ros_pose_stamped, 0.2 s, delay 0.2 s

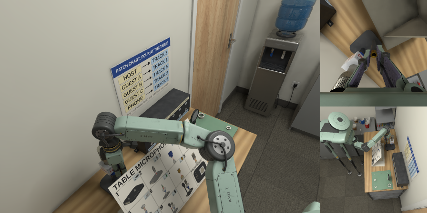R 705 66 176, 0 0 -100, -93 38 0, 15. Base. Camera 266 166 828, 62 -45 -64, -62 -78 -6
pose: {position: {x: 0.7050, y: 0.0661, z: 0.1760}, orientation: {x: 0.557, y: -0.830, z: 0.001, w: 0.002}}
gripper: {position: 0.0148}
base: {forward: 0.0000, left: 0.0000, turn_left: 0.000}

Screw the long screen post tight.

pose: {position: {x: 0.7051, y: 0.0663, z: 0.1760}, orientation: {x: 0.557, y: -0.830, z: 0.001, w: 0.002}}
gripper: {position: 0.0260}
